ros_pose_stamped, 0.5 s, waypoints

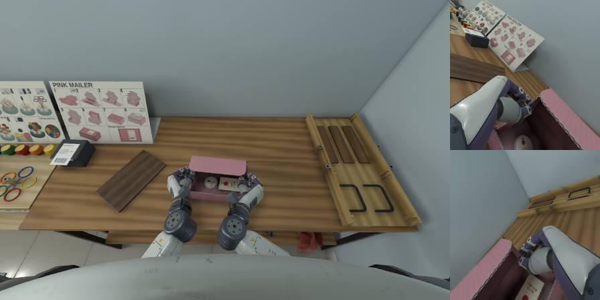R 429 -73 928, 88 22 -41, 25 -97 0, 0, tips 16 40 124, 21 55 126, 5 53 125, -12 50 121, -28 49 109. L 454 128 924, 80 -43 -42, -48 -88 -1, 0, tips 19 -40 124, 23 -55 127, 4 -52 124, -13 -53 123, -27 -50 109. Base. Head 0 54. Camera 121 0 1527, 58 0 -81, 0 -100 0
right_pose: {position: {x: 0.4294, y: -0.0733, z: 0.9280}, orientation: {x: -0.833, y: -0.105, z: -0.539, w: 0.066}}
right_gripper: {position: 0.0000}
right_thumb: {thumb_x: 0.0164, thumb_y: 0.0397, thumb_z: 0.1236}
right_index: {index_x: 0.0207, index_y: 0.0554, index_z: 0.1261}
right_middle: {middle_x: 0.0046, middle_y: 0.0533, middle_z: 0.1250}
right_ring: {ring_x: -0.0120, ring_y: 0.0502, ring_z: 0.1208}
right_little: {little_x: -0.0277, little_y: 0.0493, little_z: 0.1090}
left_pose: {position: {x: 0.4540, y: 0.1282, z: 0.9241}, orientation: {x: 0.817, y: -0.209, z: 0.522, w: 0.129}}
left_gripper: {position: 0.0000}
left_thumb: {thumb_x: 0.0188, thumb_y: -0.0401, thumb_z: 0.1242}
left_index: {index_x: 0.0226, index_y: -0.0547, index_z: 0.1265}
left_middle: {middle_x: 0.0042, middle_y: -0.0525, middle_z: 0.1238}
left_ring: {ring_x: -0.0135, ring_y: -0.0527, ring_z: 0.1233}
left_little: {little_x: -0.0271, little_y: -0.0505, little_z: 0.1091}
base: {forward: 0.0000, left: 0.0000, turn_left: 0.000}
head: {pan: -0.001, tilt: 0.951}

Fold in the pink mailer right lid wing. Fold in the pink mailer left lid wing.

right_pose: {position: {x: 0.4130, y: -0.0705, z: 0.8942}, orientation: {x: -0.836, y: -0.110, z: -0.533, w: 0.070}}
right_thumb: {thumb_x: 0.0152, thumb_y: 0.0571, thumb_z: 0.1163}
right_index: {index_x: 0.0198, index_y: 0.0403, index_z: 0.1198}
right_middle: {middle_x: 0.0048, middle_y: 0.0493, middle_z: 0.1229}
right_ring: {ring_x: -0.0120, ring_y: 0.0492, ring_z: 0.1208}
right_little: {little_x: -0.0278, little_y: 0.0501, little_z: 0.1090}
left_pose: {position: {x: 0.4381, y: 0.1290, z: 0.8933}, orientation: {x: 0.816, y: -0.214, z: 0.520, w: 0.133}}
left_thumb: {thumb_x: 0.0168, thumb_y: -0.0560, thumb_z: 0.1174}
left_index: {index_x: 0.0199, index_y: -0.0381, index_z: 0.1196}
left_middle: {middle_x: 0.0040, middle_y: -0.0511, middle_z: 0.1232}
left_ring: {ring_x: -0.0125, ring_y: -0.0481, ring_z: 0.1214}
left_little: {little_x: -0.0272, little_y: -0.0504, little_z: 0.1091}
head: {pan: -0.004, tilt: 0.950}
